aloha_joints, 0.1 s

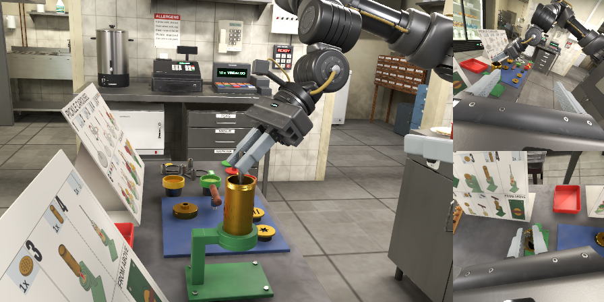R joints 113 27 -116 117 -56 -34 -16, 617 -155 229, 71 13 -69, 19 -98 0, 18. L joints 47 44 -29 127 -50 15 -96, 447 83 329, 7 -99 -15, -99 -8 8, 110. Torso joints 792. Camera 836 415 431, -31 -91 -29, -95 31 5
[0.820, 0.762, -0.501, 2.215, -0.879, 0.254, -1.678, 1.00, 1.964, 0.478, -2.020, 2.047, -0.986, -0.590, -0.275, 0.16, 0.792]

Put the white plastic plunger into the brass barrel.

[0.820, 0.762, -0.500, 2.215, -0.880, 0.254, -1.678, 1.00, 1.964, 0.479, -2.019, 2.046, -0.985, -0.588, -0.276, 0.33, 0.792]
